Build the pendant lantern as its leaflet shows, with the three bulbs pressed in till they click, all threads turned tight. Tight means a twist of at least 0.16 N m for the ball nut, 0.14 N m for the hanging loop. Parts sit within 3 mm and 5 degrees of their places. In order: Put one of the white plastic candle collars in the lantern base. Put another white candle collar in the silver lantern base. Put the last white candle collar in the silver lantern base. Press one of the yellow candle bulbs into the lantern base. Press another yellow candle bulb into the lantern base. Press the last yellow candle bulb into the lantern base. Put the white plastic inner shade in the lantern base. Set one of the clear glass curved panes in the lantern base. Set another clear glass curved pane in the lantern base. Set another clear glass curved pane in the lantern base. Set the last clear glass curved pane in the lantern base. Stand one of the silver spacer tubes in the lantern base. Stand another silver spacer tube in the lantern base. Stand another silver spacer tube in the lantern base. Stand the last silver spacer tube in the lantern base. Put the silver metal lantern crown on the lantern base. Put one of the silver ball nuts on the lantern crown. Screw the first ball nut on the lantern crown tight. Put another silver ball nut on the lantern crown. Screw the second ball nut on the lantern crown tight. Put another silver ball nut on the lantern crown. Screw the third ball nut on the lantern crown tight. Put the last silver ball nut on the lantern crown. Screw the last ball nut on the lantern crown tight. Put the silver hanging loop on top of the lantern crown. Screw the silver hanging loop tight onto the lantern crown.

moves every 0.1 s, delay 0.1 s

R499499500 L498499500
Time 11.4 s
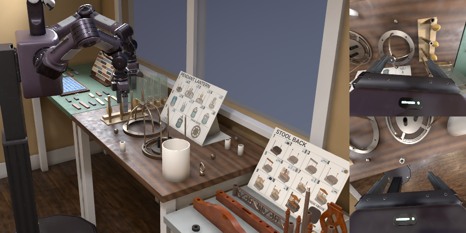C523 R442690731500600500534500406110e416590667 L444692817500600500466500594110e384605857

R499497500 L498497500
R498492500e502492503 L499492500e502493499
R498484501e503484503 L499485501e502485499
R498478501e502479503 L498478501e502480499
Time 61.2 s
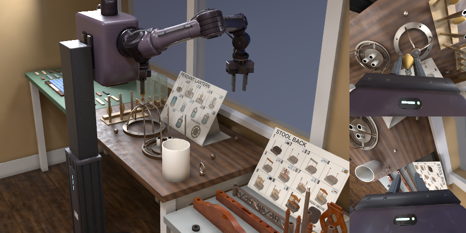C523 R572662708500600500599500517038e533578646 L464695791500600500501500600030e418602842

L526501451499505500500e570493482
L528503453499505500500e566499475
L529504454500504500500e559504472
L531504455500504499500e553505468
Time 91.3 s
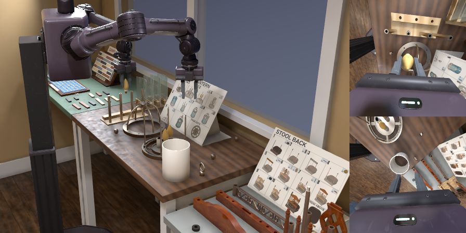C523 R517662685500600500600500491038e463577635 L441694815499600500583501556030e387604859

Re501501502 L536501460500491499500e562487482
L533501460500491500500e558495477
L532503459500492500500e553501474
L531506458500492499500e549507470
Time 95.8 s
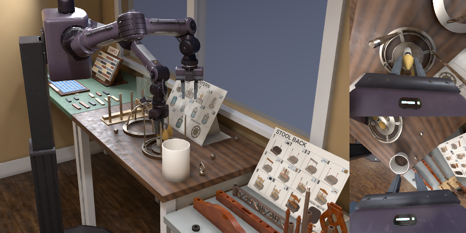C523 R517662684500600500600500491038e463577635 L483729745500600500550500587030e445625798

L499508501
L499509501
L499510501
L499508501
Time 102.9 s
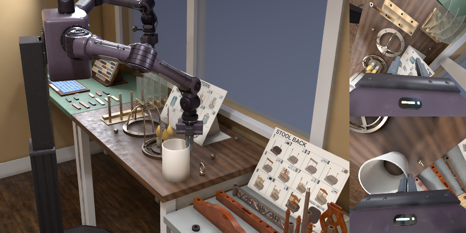C523 R517718678500600500600500491003e470605637 L469662841500600500550500587042e396579852

R496457511500503500500e499480499
R494453515500504500500
R494451519500504500500
R493453520500504501500 L498500500
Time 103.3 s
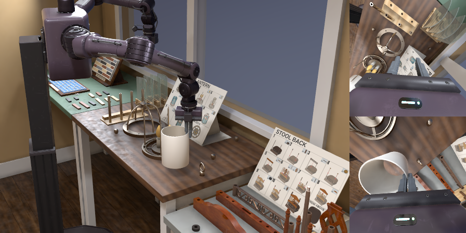C523 R517702682501600500599499487003e469599635 L469661841500600500550500587042e396578852

R494453521500504501500
R494454521500505500500e503475512
R493455523500505500500e503468517
R491457527500506500500e503469520
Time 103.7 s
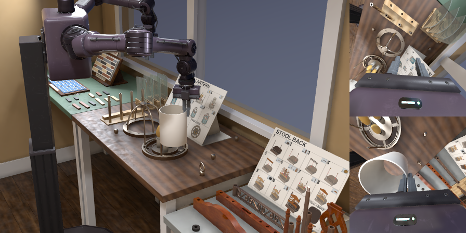C523 R514681692501600500598499480003e469590637 L469662841500600500550500587042e396578852

R489466535500508500500e506472527
R487477541500509500500e509479532
R486487546500510501500e511485537
R486493548500510501500e510487539
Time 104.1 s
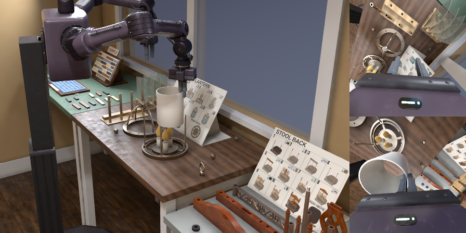C523 R509666709501600500594499467003e472576650 L469661841500600500550500587042e396579852

R487498547500510500500e510494540
R487502545501510500500e510501537
R488505534501507500500
R492505522501505500500
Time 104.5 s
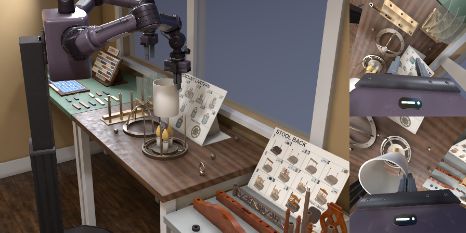C523 R504666730501600500588499453003e475575666 L469662841500600500550500587042e396578852

R496503510
hold
R499499498
hold
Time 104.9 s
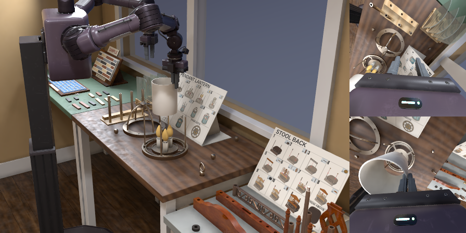C523 R503668735501600500587499450003e476576668 L469662841500600500550500587042e396579852

hold
hold
R499514498500500501500
R499529498500501501500
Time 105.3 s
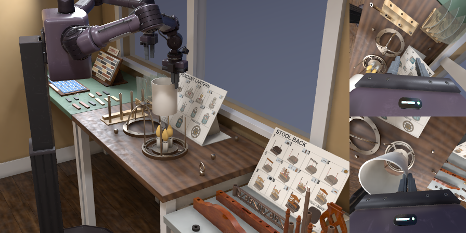C523 R503668735501600500587499450003e476576668 L469662841500600500550500587042e396579852

R499540498
R499546498e507522510
R499549498
R499548499
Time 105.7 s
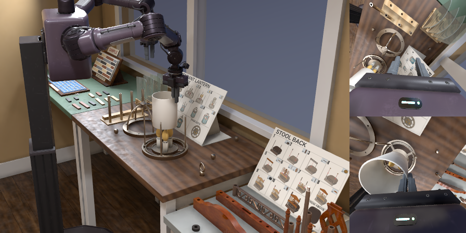C523 R503688735500600500586500449003e479585671 L469662841500600500550500587042e396579852

R498547499
R498544499
R499534498e502519512
R499522498
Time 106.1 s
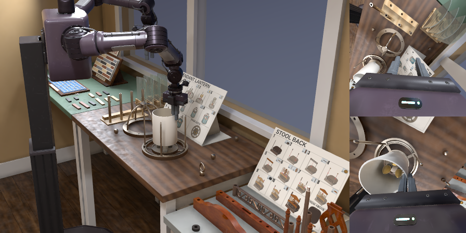C523 R503710735500600500586500450003e482599676 L469662841500600500550500587042e396579852

R499511499
hold
hold
hold
hold
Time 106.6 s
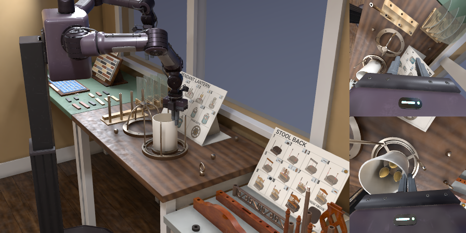C523 R503713735500600500586499450003e482600677 L469662841500600500550500587042e396579852

hold
hold
R499499498
R499499497
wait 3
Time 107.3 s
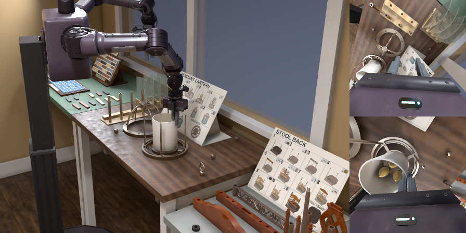C523 R503713734500600500586500450003e482600677 L469662841500600500550500587042e396579852

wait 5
R499501499
R499504499
R499506499
R499505499501499501500
R498502499
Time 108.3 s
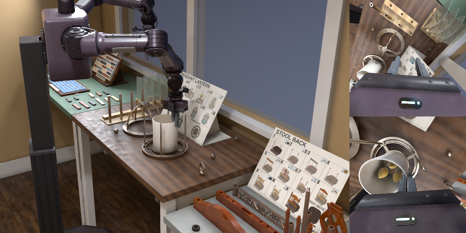C523 R503715734500600500586500450003e482602677 L469662841500600500550500587042e396579852

R498502499
hold
hold
R498497499
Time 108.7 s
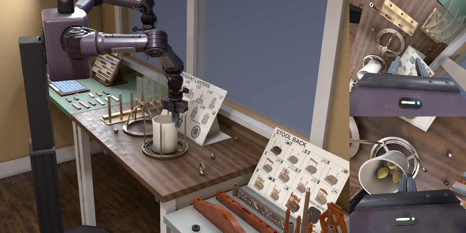C523 R503715734500600500587500450003e482602677 L469661841500600500550500587042e396579852

R498492499
R499492499
hold
hold
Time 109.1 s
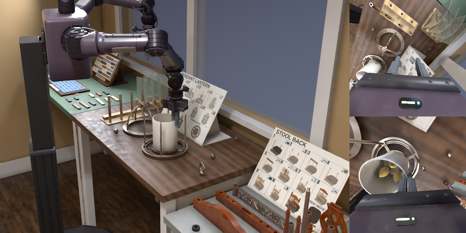C523 R503714735500600500587500450003e482601676 L469662841500600500550500587042e396579852

R499498499
hold
hold
hold
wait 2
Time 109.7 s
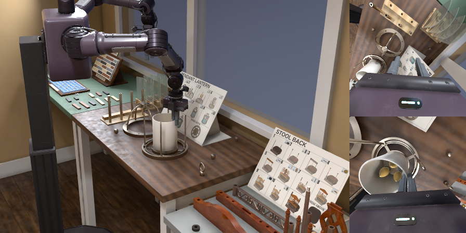C523 R503713735500600500587500450003e482601676 L469662841500600500550500587042e396579852

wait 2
R499501498
R499504498500501500500
R498505498500501499500
R498505499
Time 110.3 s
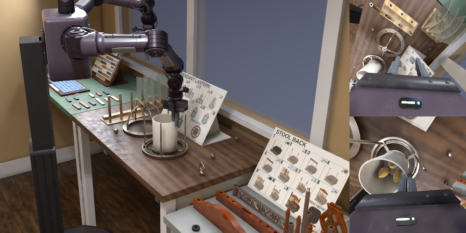C523 R503715734501600500586500450003e482602677 L469662841500600500550500587042e396579852

hold
hold
hold
R499500498
R499502498500500500515
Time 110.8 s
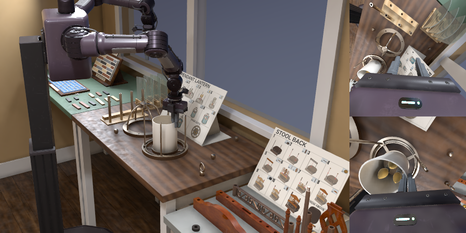C523 R503716734501600500586499450003e482602677 L469662841500600500550500587042e396579852

hold
hold
R499500499
R499498498 L498500500500501500480
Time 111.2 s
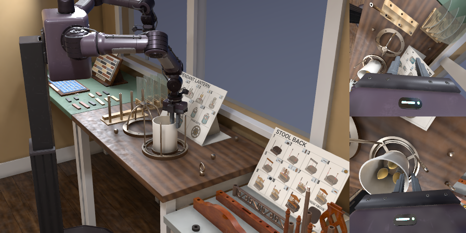C523 R503717734501600500586499450018e482603677 L469662841500600500550500587042e396579852

R500485496 L496507510500504500500
R501471493 L494515521500507500500
R503464486e498477484 L492522529500509500500
R505461477e496475480 L490526535500511500500
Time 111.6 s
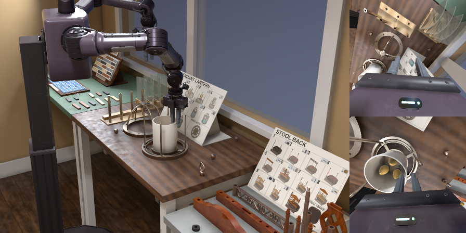C523 R503708732501600500586499450018e482599674 L467666848500600499556501583037e395580853

R507462470e494477474 L490527536501512500500
R508466465e492481472 L491526536501511499500
R509468462e490482471 L491526536501511499500e502516503
R510469463 L490526536501512500500e505520503
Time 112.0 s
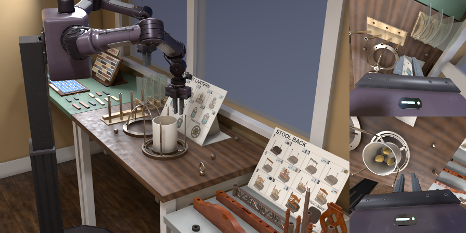C523 R507692719501600500586499450018e479588661 L463679865500600500570500571022e393585855

R510469463 L490526536500512500500e507520502
R509469463 L490527536500511499500e509521501
R509469463 L491528534501511499500e510523500
R509469463 L492528530501510499500e513521498
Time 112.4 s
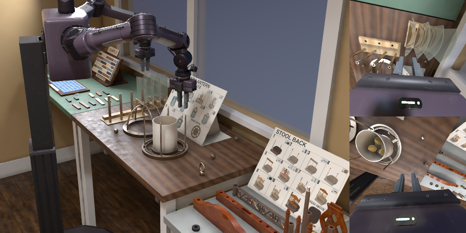C523 R512677701501600500586499450018e470580644 L459693883500600500583500556022e395597857

R510469463 L493523521500507500500e515516496
R510470463 L496516513500505500500e513513498
R507475468 L498508505e508510498
R505480476 L499501500e505506500
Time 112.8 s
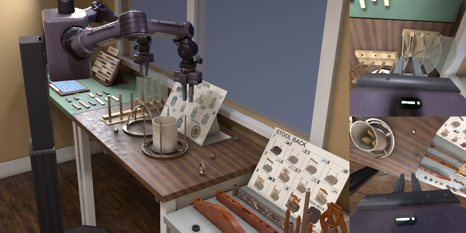C523 R516664686501600501586499450018e463577635 L458702891499600499587501549022e398602856

R502489486
R500496495
hold
hold
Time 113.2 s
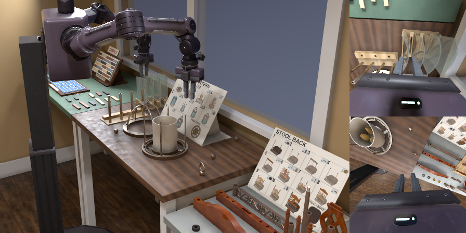C523 R517661683501600500586499450018e462576634 L457702891500600499587501549022e398603856

hold
hold
hold
hold
R499500499
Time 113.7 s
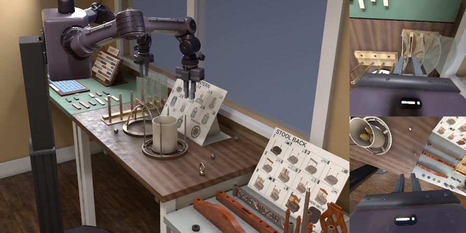C523 R517661683501600500586499450018e462576634 L457701891500600500587501549022e398603856

L499498498
hold
hold
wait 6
L499510499501499499500
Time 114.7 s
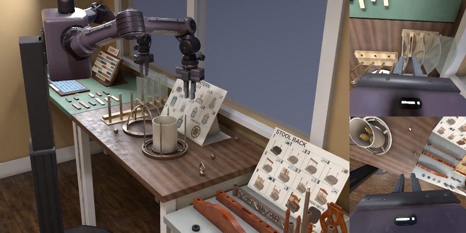C523 R517661683501600500586499450018e462576634 L458701890500600499587501549022e398602856

L499521500501498499500
L498523500
L499520499
L499511499
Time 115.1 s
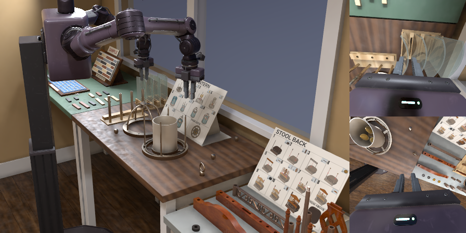C523 R517661683501600500586499450018e462576634 L457710891500600500586500551022e400607855

hold
hold
L498499498500500500478
hold
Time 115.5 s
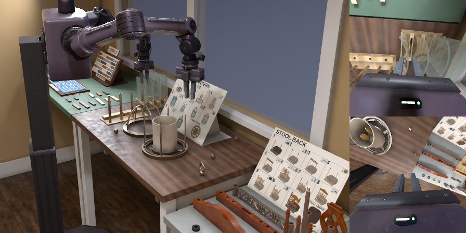C523 R517661683501600500586499450018e462576634 L458712891500600500586500551022e400608855

L499499499
hold
hold
hold
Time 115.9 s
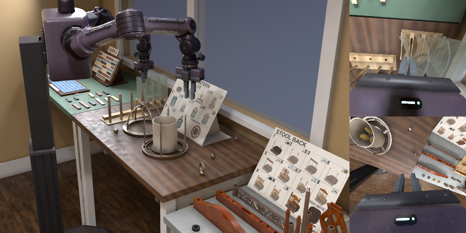C523 R517661683501600500586499450018e462576634 L457712891500600500586500551005e400608855

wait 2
L499482499
L499464498
L500453491500503500500
L499448484500507500500
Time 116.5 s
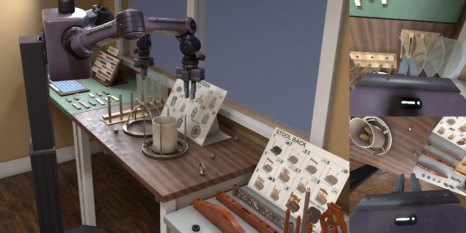C523 R518661683501600500586499450018e462576634 L458702891500600500587500550005e396602857

L500447478500511500500
L501449474500513500500e491478500
L502451472500514500500
L502454469500516500500
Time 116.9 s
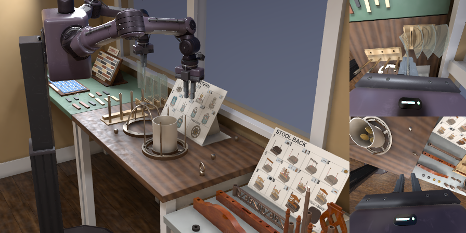C523 R517661683501600500586499450018e462576634 L458683882500600501593499537005e390595858

L502465462500520500500e498484498
L502477455500523500500e501484497
L503487449500526500500e505486496
L503493446499528500500e508486495
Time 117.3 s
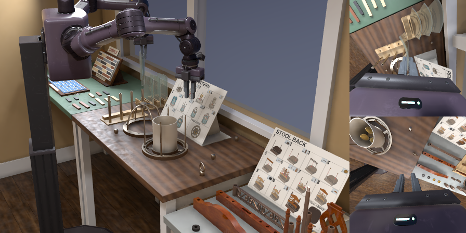C523 R517661683501600500586499450018e462576634 L459667867501600501600499508005e386588857

L503495445499529500500e511488495
L504496444500529500500e515489494
L503496444500529500500e519491493
L503496445500529500500e522490491
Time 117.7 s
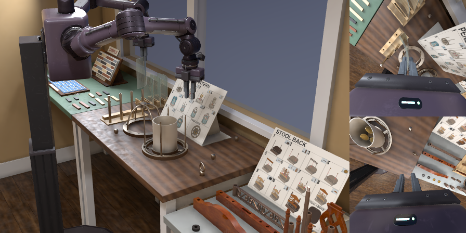C523 R517661683501600500586499450018e462576634 L461665839501600501591500459005e391582855

L503496445499529500500e524488489
L503496445499529500500e527487486
L504495445500529500500e529480481
L503496445500529500500e531480478
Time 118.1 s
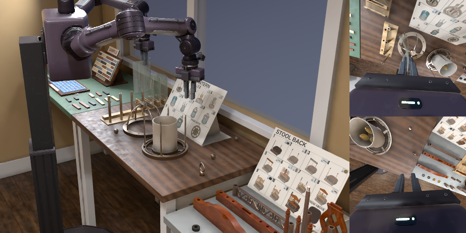C523 R517661683501600500586499450018e462576634 L463664818501600500568499427005e398578851

L503496445500529500500e531485477
L503496446499529500500e531488475
L503496446499529500500
L503496446500529500500
